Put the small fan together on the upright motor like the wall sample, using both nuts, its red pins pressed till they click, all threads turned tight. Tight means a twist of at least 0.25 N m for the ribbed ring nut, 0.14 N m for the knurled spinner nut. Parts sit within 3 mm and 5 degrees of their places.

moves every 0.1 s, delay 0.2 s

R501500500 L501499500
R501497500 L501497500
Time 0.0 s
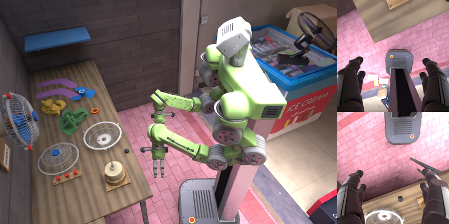C542 R485757489500600500503500400126t518426647i518574647m482574647r482426647e555719507 L485757426500600500497500600126t518574647i518426647m482426647r482574647e556718408

R501490500e500490500 L501490500e500491500
R501481500e500482500 L501482500e500483500
R501475500e500477500 L501475500e500477500
R501474500e500476500 L501474500e500475500
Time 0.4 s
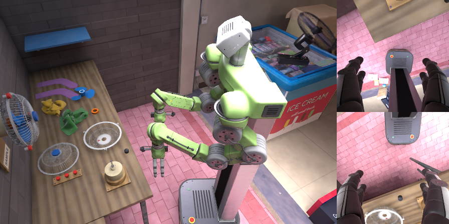C542 R485753489500600500503500400126t518426647i518574647m482574647r482426647e555715507 L485753426500600500497500600126t518574647i518426647m482426647r482574647e556714408

R501476500e500477500 L501476500e500476500
R501482500e500481500 L501482500e501481500
R501491500e501489501 L501491500e501489499
Re501496501 Le501496499
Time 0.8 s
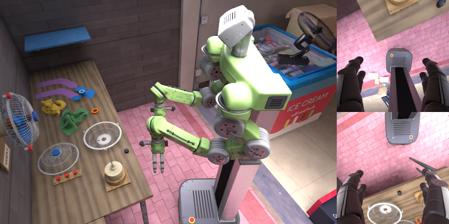C542 R485743489500600500503500400126t518426647i518574647m482574647r482426647e555705507 L485743426500600500497500600126t518574647i518426647m482426647r482574647e556705408

hold
hold
hold
B502497503
B505491509
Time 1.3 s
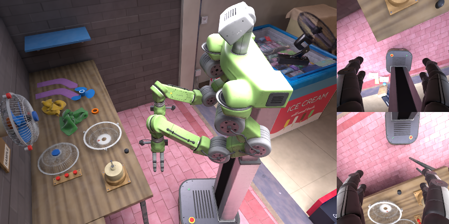C542 R485743489500600500503500400126t518426647i518574647m482574647r482426647e556704507 L485743426500600500497500600126t518574647i518426647m482426647r482574647e556704408

B510484516
B515477524
B520469531
B524463537
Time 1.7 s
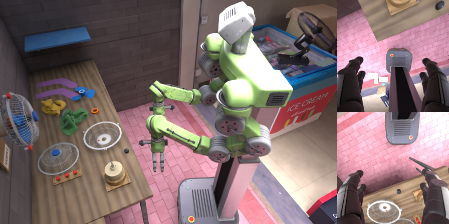C542 R481742490500600500508500400126t518426647i518574647m482574647r482426647e550704511 L483742427500600500492500600126t518574647i518426647m482426647r482574647e554704413

B528457543
B532453548
B535448553
B537446556
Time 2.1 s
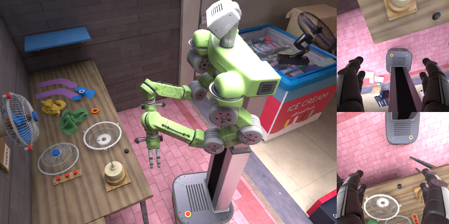C542 R464742495500600500520500402126t518426647i518574647m482574647r482426647e531704524 L475742433500600500480500598126t518574647i518426647m482426647r482574647e548704428

B539443559
B541441561
B542440563
B541441562
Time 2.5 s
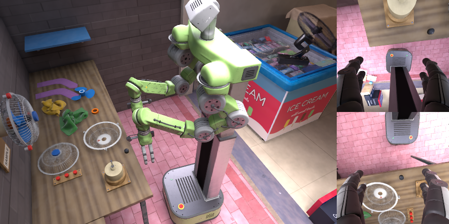C542 R445742498500600500534500406126t518426647i518574647m482574647r482426647e502704538 L465742438500600500466500594126t518574647i518426647m482426647r482574647e535704446

B540441561
B539443558
B537446556
B535450553
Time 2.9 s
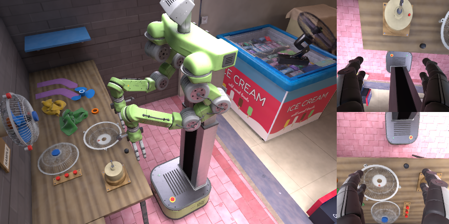C542 R420743498500600500551500414126t518426647i518574647m482574647r482426647e470704547 L450743442500600500449500586126t518574647i518426647m482426647r482574647e519704462

B531454548
B528458542
B523464536
B519471530
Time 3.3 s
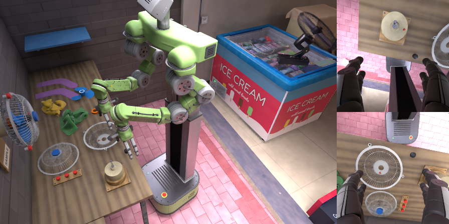C542 R400743493500600500563500422126t518426647i518574647m482574647r482426647e444704550 L439743443500600500437500578126t518574647i518426647m482426647r482574647e505704473

B514478523
B510484516
B505492508
hold
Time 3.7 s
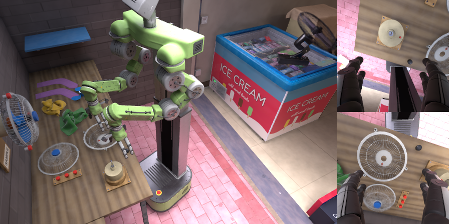C542 R390743490500600500569500428126t518426647i518574647m482574647r482426647e431704550 L432743443500600500431500572126t518574647i518426647m482426647r482574647e497704478

hold
hold
hold
hold
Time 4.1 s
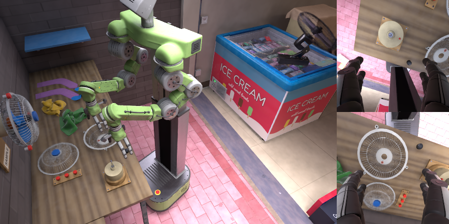C542 R390742489500600500570500428126t518426647i518574647m482574647r482426647e430704550 L432743443500600500430500572126t518574647i518426647m482426647r482574647e497704478

hold
hold
hold
hold
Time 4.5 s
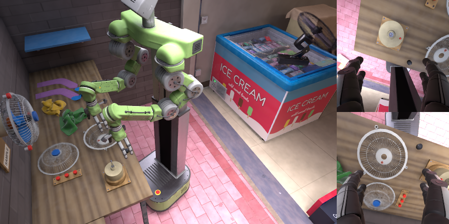C542 R389743489500600500570500428126t518426647i518574647m482574647r482426647e430704550 L432743443500600500430500572126t518574647i518426647m482426647r482574647e496704478

R501500500500498500500 L501500498t500499500i500501500m500501500r500499500
R498505497498490498500t500506500i500494500m500494500r500506500 L496500489500501500500t500494500i500506500m500506500r500494500e491503495
R493512493496480496500t500512500i500489500m500489500r500511500e498503497 L491501476500502500500t500488500i500512500m500512500r500488500e482504489
R488519489495469493500t500511500i500489500m500489500r500511500 L486501461500504500500t500489500i500512500m500512500r500488500
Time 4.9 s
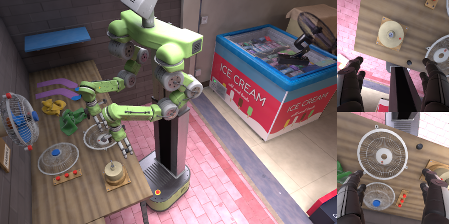C542 R389743489501600499574499433126t518428647i518572647m482572647r482428647e430705550 L431743441500600500431500572126t518572647i518428647m482428647r482572647e495704477

R484523485495460490500t500509499i500489499m500489499r500511499 L484502450500505500500t500491500i500511500m500511500r500489500
R483526482496456489500t500506500i500489500m500489500r500511500 L489505444500504500500t500494500i500511500m500511500r500489500
R484526482497455488500t500505500i500489500m500489500r500511500 L498508443499504501500t500495500i500511500m500511500r500489500
R485526483499455488500t500505500i500488500m500488500r500512500 L512511446t500495500i500511500m500511500r500489500
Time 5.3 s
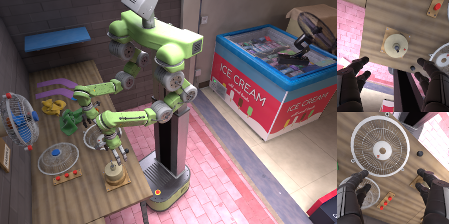C542 R385751484514599497595486472102t518440647i518559647m482559647r482441647e423704542 L426744425501600501435500576102t518560647i518441647m482441647r482559647e483703467

R485526483501455488500t500507500i500489500m500489500r500511500e464494459 L526515452t500493500i500511500m500511500r500489500e501500483
R486526484503454489500t500508500i500489500m500489500r500511500 L538518459499498500500t500492500i500511500m500511500r500489500e509502490
R486526484505454490500t500509500i500488500m500488500r500512500 L544519466499496500500t500491500i500512500m500512500r500488500
R487526484506455491500t500509500i500488500m500488500r500512500 L548520472499494500500t500491500i500512500m500512500r500488500
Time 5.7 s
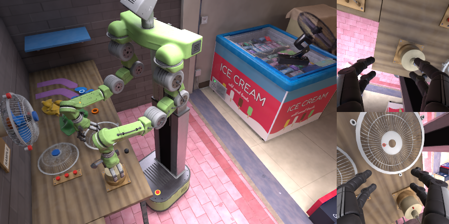C542 R377764476531594516584465542079t518449647i518544647m482544647r482456647e408701525 L435750401500600501436499577078t518551647i518457647m482457647r482543647e483704459

R487525485507458493500t500509500i500488500m500488500r500512500 L550521476499493500500t500491500i500512500m500512500r500488500
R490519488507467495500t500508500i500495500m500495500r500505500 L552521478499493500500t500492500i500512500m500512500r500488500
R494513492505477498500t500511500i500495500m500495500r500505500 L553520480499493500500t500489500i500506500m500506500r500494500
R498506497502488500500t500512500 L552518481499493500500t500488500i500506500m500506500r500494500
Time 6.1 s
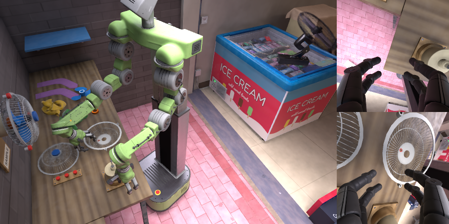C542 R372774471526588540547452574056t518459647i518531647m482531647r482469647e398695504 L453758391500600501430499571056t518541647i518469647m482469647r482531647e489708459

Rt500512498i500480495m500480495r500520495 L548516483499493499500t500488500
Rt500501500i500499500m500499500r500501500 L538512488499494499500t500495498i500510497m500510497r500490497
R500499501t500506499i500495499m500495499r500505499 L526508492500496499500t500480493i500531487m500531487r500469487
Rt500499501i500509502m500509502r500492502 L513503496t500498500i500502500m500502500r500498500
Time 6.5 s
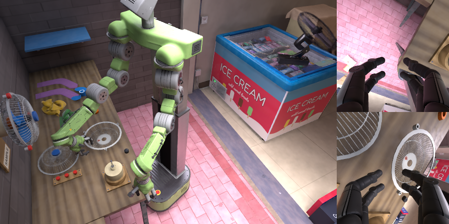C542 R371776469521586547535449579031t518473646i518519645m482519645r482480645e398695501 L476767382499600500423499563032t518526647i518478646m482477646r482523646e494710457

Lt500488497i500511496m500511496r500489496
Ri500505501m500505501r500495501 Lt500507504i500483506m500484506r500516506
Lt500505502m500488503
Lr500513504
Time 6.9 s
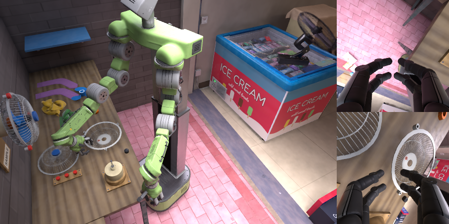C542 R371776469521586547535449579039t518472647i518527647m482527647r482473647e398695501 L479768381500600501422499562010t518516644i518490643m482490643r482510643e494711456

L500499501
R501499503
hold
hold
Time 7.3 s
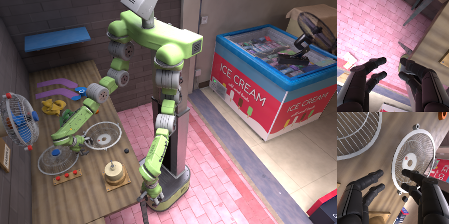C542 R371776469521586547535449579040t518472647i518528647m482528647r482473647e398695501 L479767381500600500422500562029t518523647i518477647m482478646r482523647e494711456

hold
R502509507
R503518512t500501500i500499500m500499500r500501500e503520509 Le500499499
R504523515t500505498i500493498m500493498r500507498
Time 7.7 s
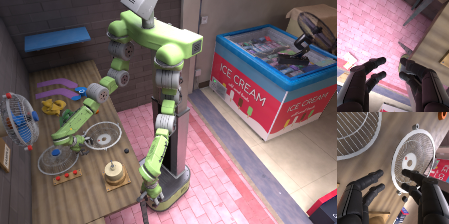C542 R372779471521586547535449578040t518472647i518528647m482528647r482473647e398696502 L479768381500600500422500562030t518523647i518477647m482477646r482523647e494711456

R505523514t500502500i500497500m500497500r500503500
R505521513t500506499i500491498m500491498r500509498
R504517511t500516495i500478492m500478492r500522492
R503509507t500502500i500497500m500497500r500503500
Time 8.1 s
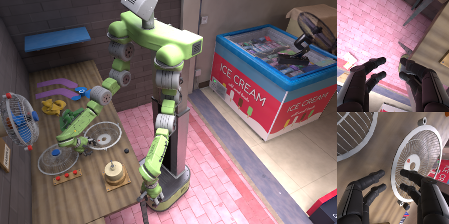C542 R373787476521586547535449578031t518476646i518523646m482523646r482477646e400704506 L479767381500600500422500562030t518523647i518477647m482477646r482523647e494710456

Rt500495502i500508503m500508503r500492503
Ri500514504
R500500501t500501501i500501502m500501502r500499502
Rt500505500m500495500r500505500
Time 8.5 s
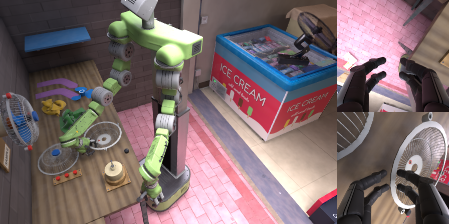C542 R374790477521586547535449579030t518477647i518522646m482522647r482478647e401706507 L479768381500600500422500562030t518523647i518477647m482477646r482523647e494710456

hold
Rt500505500i500494500m500494500r500506500
Rt500505500i500494500m500495500r500505500
Rt500505500i500494500m500495500r500505500
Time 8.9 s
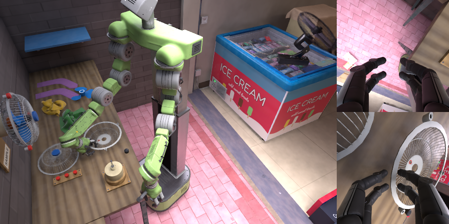C542 R374790477521586547535449579017t518484646i518516647m482515647r482485647e401706507 L479768381500600500422500562030t518523647i518477647m482477646r482523647e494710456

Rt500505500i500494500m500495500r500505500
Rt500505500i500494500m500495500r500505500
Rt500505500i500494500m500495500r500505500
Rt500505500i500499499m500494500r500506500
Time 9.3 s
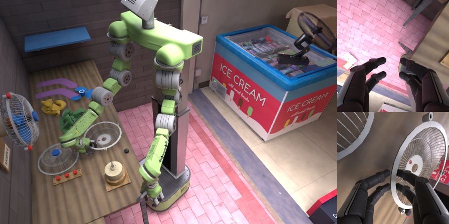C542 R374790477521586547535449579004t518490646i518510647m482510647r482490647e401706507 L479768381500600500422500562030t518523647i518477647m482477646r482523647e494710456

Rt500505500m500495500r500502500
Rt500504498i500491496m500493496r500508496
Rt500520487i500465479m500468478r500532478
Rt500534472i500449455m500451454r500549455
Rt500540464i500446441m500448441r500553440
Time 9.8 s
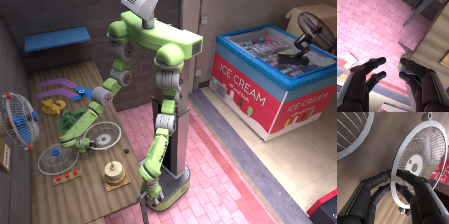C542 R374790477521586547535449579000t518495646i518507646m482506646r482493646e401706507 L479768381500600500422500562030t518523647i518477647m482477646r482523647e494710456

R500497501t500538466r500552442
R500487501501500499500m500449442e499499500 Le500499499
R500476501503502498500t500536468i500446441m500449443
R495470502502509499500
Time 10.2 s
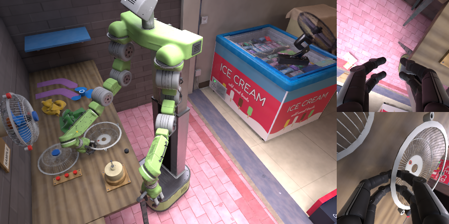C542 R373789477521586547535449579000t519497644i518507646m482505645r482494645e401706507 L479768381500600500422500562030t518523647i518477647m482477646r482523647e494710456

R491469502501518499500
R490472501501525499500
R492474498501528499500
R497475496501529499500
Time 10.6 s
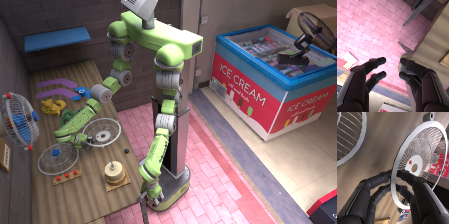C542 R371777477530585543547447571000t519497644i518507646m482505645r482494645e397700509 L479768381500600500422500562030t518523647i518477647m482477646r482523647e494710456

R501475495501529499500
R506474494500529500500
R510471492500528500500
R515468488501528499500e506492512
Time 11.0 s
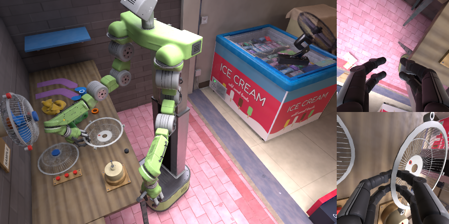C542 R371767474545585527572447545000t519497644i518507646m482505645r482494645e395698513 L479768381500600500422500562030t518523647i518477647m482477646r482523647e494710456

R519464482501528499500e509488510 Le500503500
R523463478500528499500e513490509
R525465474500527498500e514496508
R526469469500525498500e513502503
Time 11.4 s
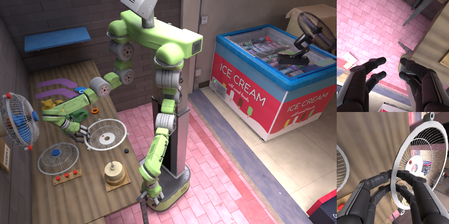C542 R377753467552585507585448512000t519497644i518507646m482505645r482494645e400695519 L479768381500600500422500562030t518523647i518477647m482477646r482523647e494711456

R525476465500523499500
R522484459500519499500
R518491457500514499500
R513497463499509499500t499536469i500446440
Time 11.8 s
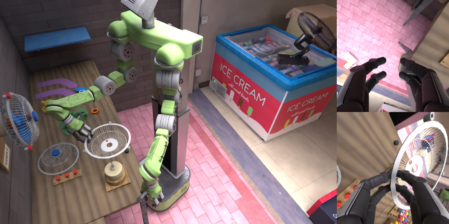C542 R389741450551585487583448479000t519497644i518507646m482505645r482494645e405699518 L479767381500600500422500562030t518523647i518477647m482477646r482523647e494711456

R507500473
R503501487499502499500
R501500497
hold
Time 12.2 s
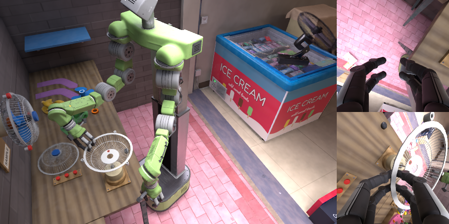C542 R393741438550585483580447473000t518497644i518507646m482505645r482494645e404703512 L479768381500600500422500562030t518523647i518477647m482477646r482523647e494711456

hold
hold
hold
hold
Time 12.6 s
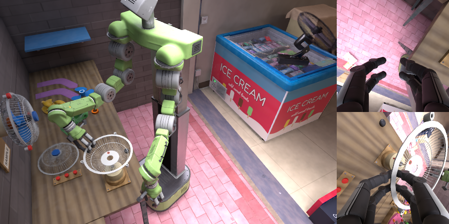C542 R393741438550585482580447472000t518497644i518507646m482505645r482494645e404703512 L479767381500600500422500562030t518523647i518477647m482477646r482523647e494711456

hold
R501508501499499500500
R501519501499498500500
R501528502
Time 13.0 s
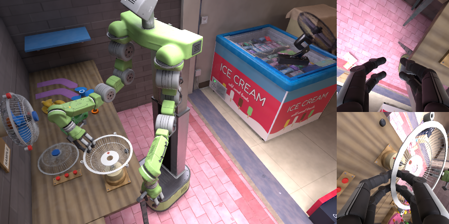C542 R393742438550585482580447473000t518497644i518507646m482505645r482494645e404704512 L479768381500600500422500562030t518523647i518477647m482477646r482523647e494711456

R500532502
R500532501e502509502
R500528501t500536470i500446439
R500522502
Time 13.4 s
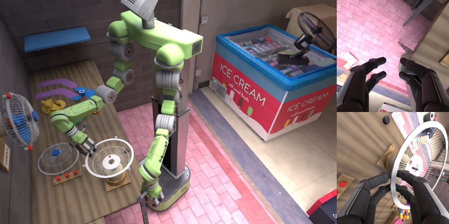C542 R393754438550585483581447474000t518497644i518507645m482505645r482494645e405708512 L479768381500600500422500562030t518523647i518477647m482477646r482523647e494711456

R500517502
R500513501
R501511502
R501507502
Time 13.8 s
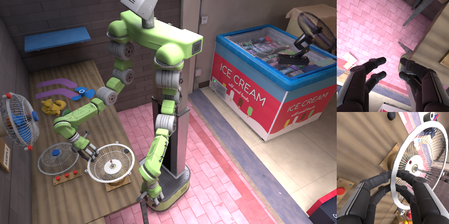C542 R393763438550585483581447474000t519497644i518507645m482505645r482494645e405711513 L479768381500600500422500562030t518523647i518477647m482477646r482523647e494711456

Re501507501
hold
hold
R500499502500500500500t500529479i500452457m500455460r500545460
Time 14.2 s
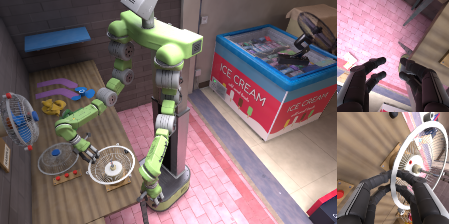C542 R393766438550585483581447474000t519497644i518507645m482505645r482494645e405712513 L479768381500600500422500562030t518523647i518477647m482477646r482523647e494711456

Rt500511494i500480489m500481490r500519490
Rt500499500i500500501m500500501r500500501
Ri500501500m500501500r500499500
Rt500499499i500501499m500501499r500499499
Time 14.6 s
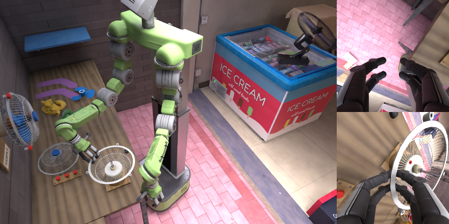C542 R393765438550585483581447474000t519495645i518508646m482506646r482493646e405712513 L479768381500600500422500562030t518523647i518477647m482477646r482523647e494711456

Rt500499499i500501499m500501499r500499499
Rt500494500i500505499m500506499r500494499
Rt500486502i500512500m500514500r500486501
Rt500484502i500516500m500518500r500484501
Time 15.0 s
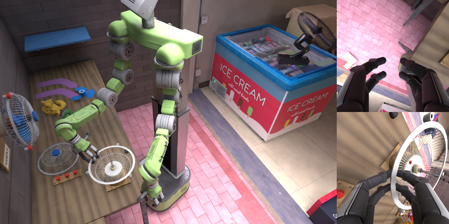C542 R393765438550585483581447474003t519492644i518511646m482509646r482490645e405712513 L479768381500600500422500562030t518523647i518477647m482477646r482523647e494711456

Rt500488502i500511501m500512501r500489501
Rt500494501
hold
Rt500499500
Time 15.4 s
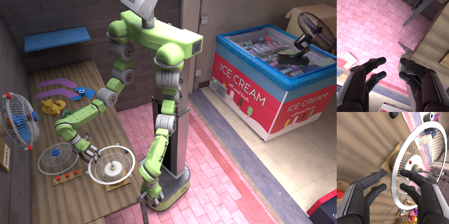C542 R393765438550585483581447474034t519475647i518525647m482525646r482475646e405712513 L479768381500600500422500562030t518523647i518477647m482477646r482523647e494711456

Rt500499500
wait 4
R500500500
hold
hold
hold
R494489504
R487478507500500501500t500497500i500503500m500503500r500497500
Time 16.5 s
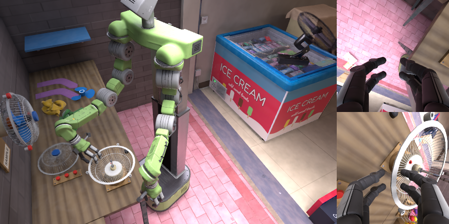C542 R393765438550585483581447474034t519475647i518525647m482525646r482475646e405712513 L479768381500600500422500562030t518523647i518477647m482477646r482523647e494711456

R482475513500498502500t500491500i500508500m500509500r500491500
R480480522501495504500t500489500i500510500m500511500r500489500
R479491536502490505500t500492500i500508500m500508500
R477500548502486506500
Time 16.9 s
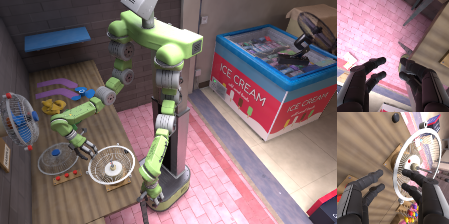C542 R385756444547587485584451478051t519466647i518533647m482533647r482467647e403709514 L479768381500600501422500562030t518523647i518477647m482477646r482523647e494711456

R477507555502483506500
R477509557501482506500
R477509556501481505500
R477508556501480506500
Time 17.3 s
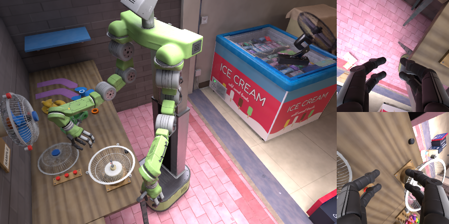C542 R376759464542591495590458495056t519464647i518535647m482535647r482464646e403705522 L479768381500600500422500562030t518523647i518477647m482477646r482523647e494711456

R476507555501479506500
R475508556501478506500
R474507555500478506500
R474507554499479506500
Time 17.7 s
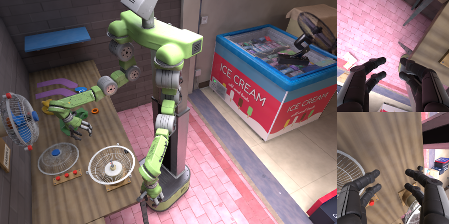C542 R364762489533594508591466525056t519464647i518536647m482536647r482464646e405701530 L479768381500600500422500562030t518523647i518477647m482477646r482523647e494711456

R473507555499480506500
R473507555499480506500e504503516
R473507555498480506500e504508516 Le500500499
R474507556497480505500
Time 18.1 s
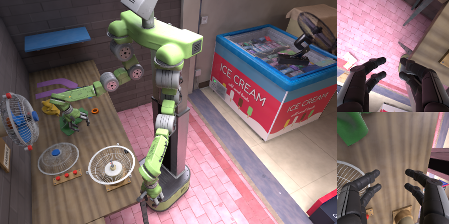C542 R353765509524596512584473548056t519464647i518536647m482536647r482464646e406701537 L479767381500600500422500562030t518523647i518477647m482477646r482523647e494711456

R476507556497479505500
R479508557497478505500
R484508559497475505500
R490507560496472505500
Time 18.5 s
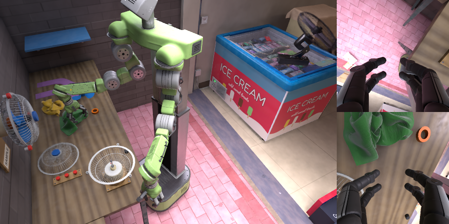C542 R342769535513598512564482575056t519464647i518536647m482536647r482464646e408703544 L479767381500600500422500562030t518523647i518477647m482477646r482523647e494711456

R500507560494467505500
R511507559494463504500
R523506554494459503500
R531506547494459502500
